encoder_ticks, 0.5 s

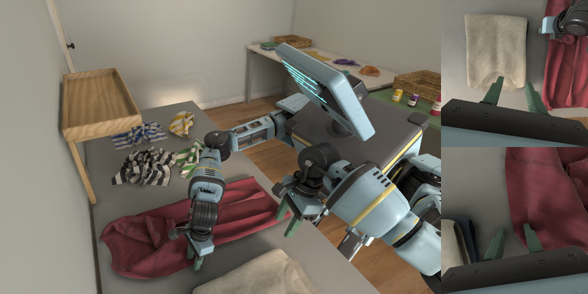R joints 113 16 -91 71 72 -78 60, 643 -77 817, 24 -1 -97, -4 -100 0, 37. L joints 135 34 -76 115 97 -98 64, 456 105 1061, 24 -8 -97, -31 -95 0, 45. Torso joints 362. Base. Camera 845 396 1611, -45 -70 -56, -84 54 0
3332,2225,1009,2859,2872,1166,2733,37,3584,2432,1185,3354,3155,927,2780,45,362,0,0,2048

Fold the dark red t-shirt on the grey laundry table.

3330,2235,1009,2867,2868,1167,2732,10,3584,2432,1185,3353,3155,927,2780,45,362,0,0,2048
